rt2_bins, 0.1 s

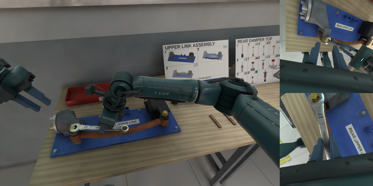R 447 52 124, 8 40 -91, 97 -24 -3, 17. L 489 227 233, 7 -43 -90, 7 -90 43, 32. Base. Head -11 39. Camera 113 -17 538, 76 -15 -63, -20 -98 0

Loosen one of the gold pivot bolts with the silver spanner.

0 128 131 128 128 128 128 255 128 128 128 128 128 128 181 128 128 128 128 128
